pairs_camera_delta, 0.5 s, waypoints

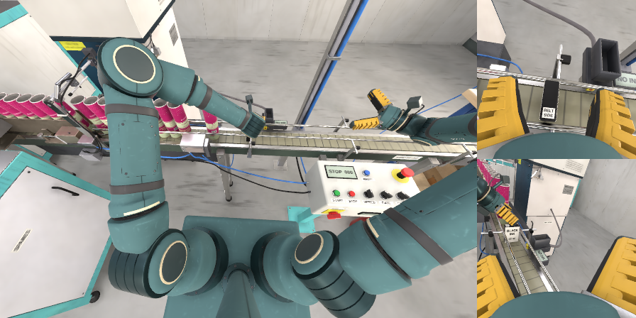R 420 -176 550, -79 -48 37, 53 -85 2, 87. L 54 -175 711, 4 -32 95, 100 4 -3, 69. Camera 657, 0 -51 -86

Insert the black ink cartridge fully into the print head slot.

R: position x=+0 y=+0 z=+0 | L: position x=-4 y=+22 z=+48 rotation rx=-2.1 ry=+0.0 rz=+0.1 grip=-57
